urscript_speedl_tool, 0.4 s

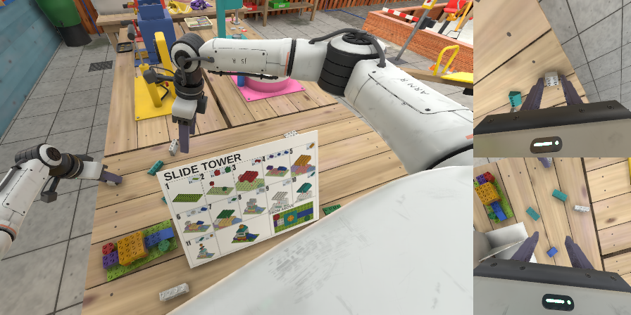R -150 417 420, -21 98 2, 8 0 100, 70. L -458 587 387, 3 92 39, -100 0 8, 45. Base. Head -29 50. Camera 612, 0 77 64, 100 0 0

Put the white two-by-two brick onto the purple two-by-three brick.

speedl(in_tool([0.000, 0.000, 0.000, 0.00, 0.00, 0.00]), a=5) # right
rq_move(116) # right
speedl(in_tool([0.001, 0.002, 0.004, 0.00, 0.00, 0.00]), a=5) # left
rq_move(246) # left
set_base([0.000, 0.000, 0.000])
set_head([0.00, 0.00])
